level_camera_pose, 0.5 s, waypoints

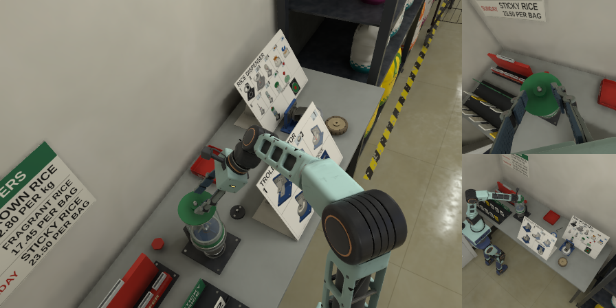R -198 831 501, -66 75 -6, -9 -1 100, 57. Base. Camera 2046, -11 78 61, 99 13 0
R450708375434575494491499600057 B500500500

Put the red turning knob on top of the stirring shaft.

R435701377441581495481492598061
